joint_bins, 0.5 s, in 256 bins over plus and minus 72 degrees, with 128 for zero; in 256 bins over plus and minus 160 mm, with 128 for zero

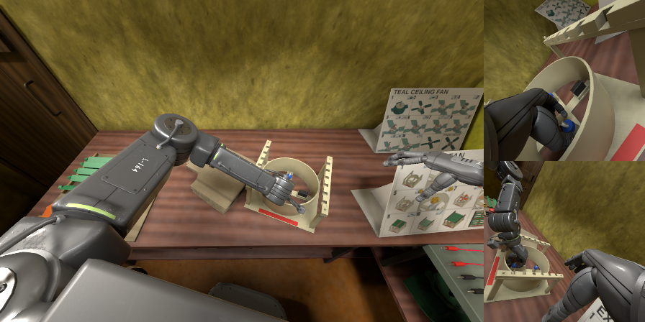R joints -11 85 17 116 114 -50 -24, 450 -302 1083, 11 28 -95, 71 65 27, 81, tips 13 -10 103, 18 89 104, 3 90 105, -11 90 102, -24 88 86. L joints 82 11 -117 99 34 -59 94, 480 -61 846, 1 0 -100, -94 34 -1, 19, tips 13 -17 104, 13 -60 105, 6 -37 59, -9 -35 51, -19 -34 47. Torso joints 752. Base. Head 14 49. Camera 129 17 1419, 64 16 -75, 24 -97 0

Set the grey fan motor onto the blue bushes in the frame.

128 128 128 128 128 128 128 255 128 128 128 128 128 128 128 128 128 128 128 128 128 128 128 135 129 130 134 134 125 127 62 128 128 128 128 128 128 128 128 129 128 128 130 129 129 130 127 128 128 128 128 128
